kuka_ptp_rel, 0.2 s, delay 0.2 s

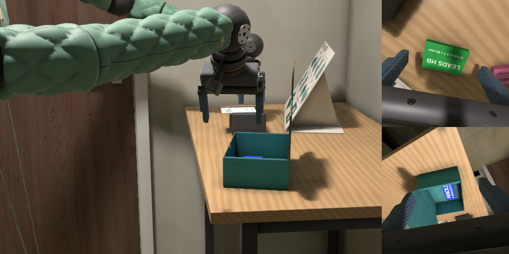R joints 58 43 -69 105 80 -72 -33, 749 -97 211, 2 42 -91, -100 4 0, 100. L joints 49 65 -65 68 80 -71 40, 754 752 63, 0 0 -100, -63 78 0, 110. Torso joints 870. Base. Camera 829 -1205 471, -15 96 -25, 99 15 -2

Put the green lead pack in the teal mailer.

R: PTP_REL {A1 -0.01, A2 0.09, A3 0.02, A4 0.15, A5 -0.02, A6 0.02, A7 0.06}
L: PTP_REL {A1 -0.45, A2 -0.28, A3 0.03, A4 -0.31, A5 -0.23, A6 0.61, A7 -0.08}
L: GRIP(81.7)
